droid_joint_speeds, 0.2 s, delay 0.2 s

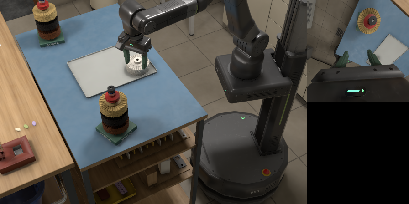R joints -27 35 51 0 95 154, 596 197 333, 0 0 -100, 80 -60 0, 60. Torso joints 475. Base. Camera 730 1383 1428, -11 -66 -74, -98 18 -2

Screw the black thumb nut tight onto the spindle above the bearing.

done
